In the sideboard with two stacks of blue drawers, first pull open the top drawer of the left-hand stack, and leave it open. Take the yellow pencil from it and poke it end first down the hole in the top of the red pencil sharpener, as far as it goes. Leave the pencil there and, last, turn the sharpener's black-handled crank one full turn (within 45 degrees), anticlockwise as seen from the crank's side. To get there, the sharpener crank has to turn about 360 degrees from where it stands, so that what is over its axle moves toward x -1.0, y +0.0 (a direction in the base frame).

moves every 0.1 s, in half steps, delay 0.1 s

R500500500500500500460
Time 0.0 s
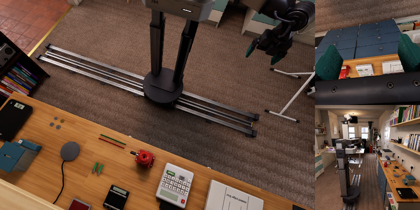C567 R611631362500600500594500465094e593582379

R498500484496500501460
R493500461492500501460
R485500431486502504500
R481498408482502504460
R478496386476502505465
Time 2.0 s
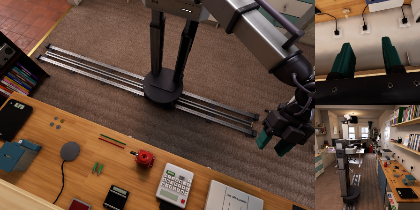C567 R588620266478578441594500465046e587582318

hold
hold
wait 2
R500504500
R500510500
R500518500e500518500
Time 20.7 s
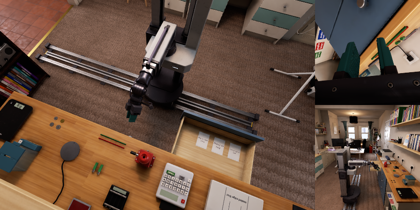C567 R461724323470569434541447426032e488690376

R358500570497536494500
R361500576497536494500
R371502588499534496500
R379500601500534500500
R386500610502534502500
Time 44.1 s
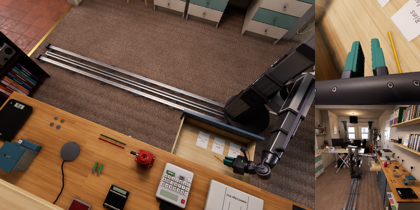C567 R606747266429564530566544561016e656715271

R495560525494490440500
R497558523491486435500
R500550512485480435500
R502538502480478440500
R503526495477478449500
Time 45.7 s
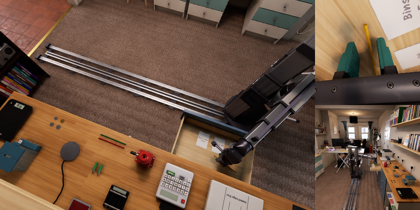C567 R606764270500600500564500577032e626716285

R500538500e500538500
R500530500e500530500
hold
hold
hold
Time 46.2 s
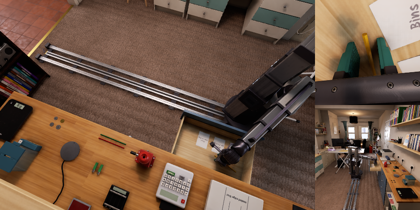C567 R606771270500600500564500577032e626722285

R500500500500500500474
hold
hold
hold
hold
hold
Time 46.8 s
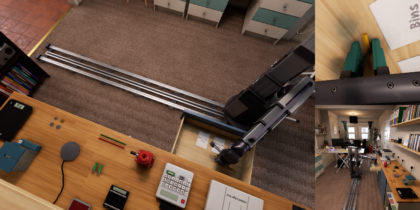C567 R606771270500600500564500577018e626722285

hold
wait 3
R500498500
R500490500e500490500
R500476500e500476500
R500462500e500462500
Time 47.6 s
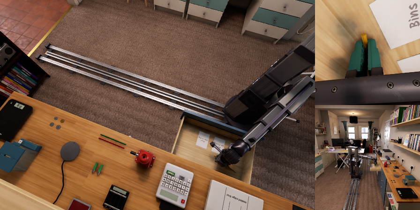C567 R606770270500600500564500577006e626722285

R500448500e500456500
R500436500e500452500
R500438500e500450500
R500440500e500452500
R500440500e500452500
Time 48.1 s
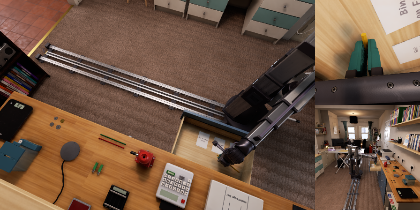C567 R606758270500600500564500577006e626711285

R500440500e500452500
R500440500e500452500
R500440500e500452500
R500442500e500452500
R500448500e500452500
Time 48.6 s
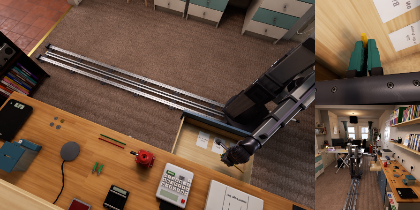C567 R606746270500600500564500577006e626698285

R500464500e500464500
hold
hold
hold
hold
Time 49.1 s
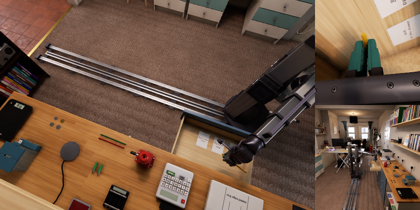C567 R606740270500600500564500577006e626691285

R497498510504498512500
R493496523507496525500
R489490536512494541500
R486484544515492550500
R483470553518490560500
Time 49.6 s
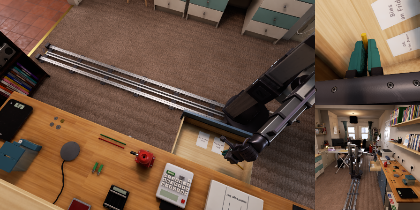C567 R605739275481598505561508579006e632691288

R484454561521490566500
R486438558522488570500
R493426551522484570500
R507418535521478568500
R523410521521472566500
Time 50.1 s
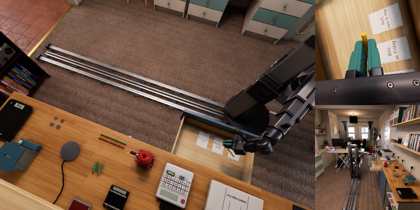C567 R602726288432571515543522588006e651691297

R532406514523468563500
R537400507523466563500
R538404497522464560500
R544408482524462555500
R541422476523466547500
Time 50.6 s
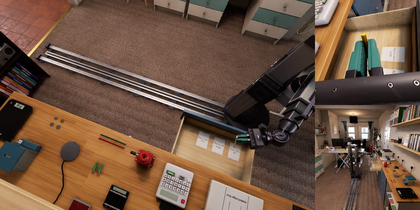C567 R610704290404527500505517598006e673691307

R537436475522470539500
R529452478516476530500
R524466481513480522500
R513480488508488513500
hold
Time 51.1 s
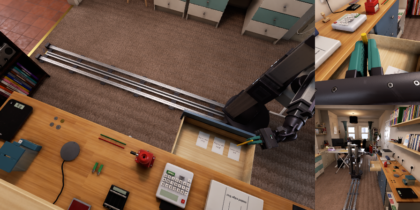C567 R617692285402502481481500598006e682691312

hold
hold
hold
R500492500e500492500
R500480500e500478500
R500464500e500464500
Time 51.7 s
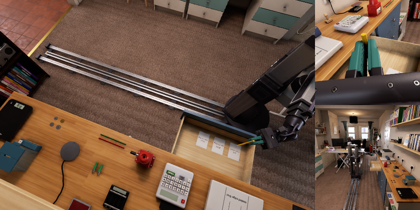C567 R618690284402500480480500598006e682691312

R500450500e500456500
R500438500e500452500
R500438500e500450500
R500442500500500498500e500452500
R500444500e500452500
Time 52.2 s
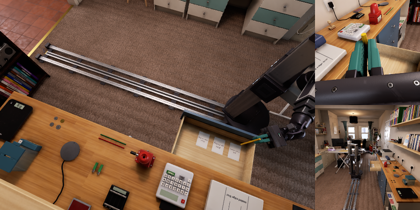C567 R618678284402499480480500598006e682680312

R500444500e500452500
R500446500e500452500
R500446500e500452500
R500446500e500452500
R500448500e500452500
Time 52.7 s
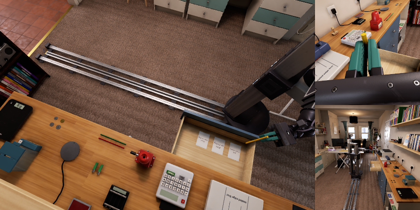C567 R618667284402499480480500598006e682667312

R500458500e500452500
R500476500e500468500
hold
hold
R500500500
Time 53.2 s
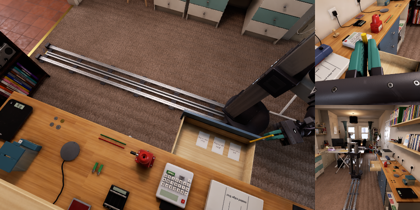C567 R618659284402500480480500598006e682659312

hold
hold
B498499500
B493496500
B485492500
B476487500
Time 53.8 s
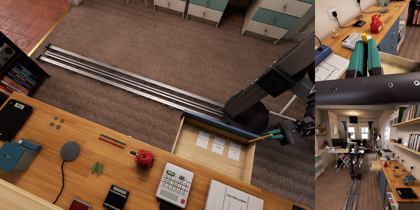C567 R616659285402500480480500598006e681659313

R498500502 B468483500
B461480500
B455476500
B450473500
B445471500
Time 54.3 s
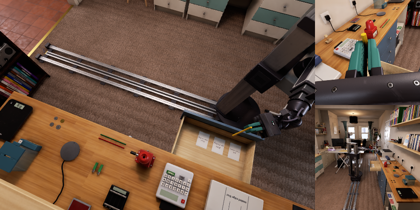C567 R595659293402500480480500598006e662659320

B442469500
B441468500
B438468499
B438468499
B439467500
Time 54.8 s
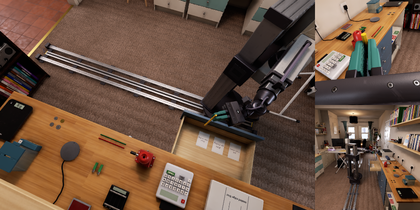C567 R560659306402500481481500598006e629659333

B443469500
B445471500
B450473500
B455476500
B460479500
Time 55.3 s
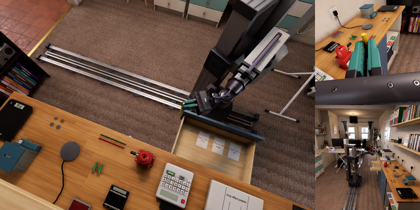C567 R528659318402500481481500598006e596659345

B468482500
B475486500
B482492500
B490496500
hold
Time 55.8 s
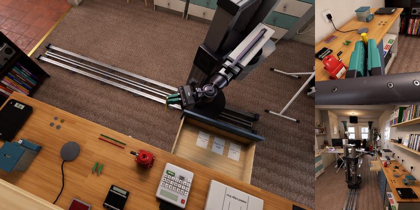C567 R513659324402500481481500598006e579659352

hold
hold
hold
hold
hold
